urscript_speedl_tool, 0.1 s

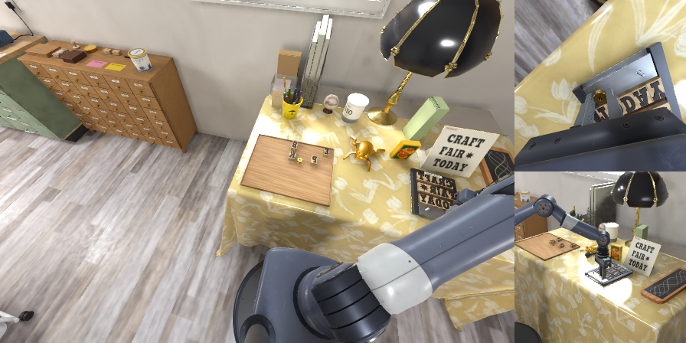R 748 703 275, 1 100 0, -82 0 57, 23. Base. Camera 751, 0 83 56, 100 0 0

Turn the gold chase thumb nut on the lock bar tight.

speedl(in_tool([-0.001, 0.000, 0.000, 0.03, 0.06, 0.27]), a=5)
rq_move(166)
set_base([0.000, 0.000, 0.00])
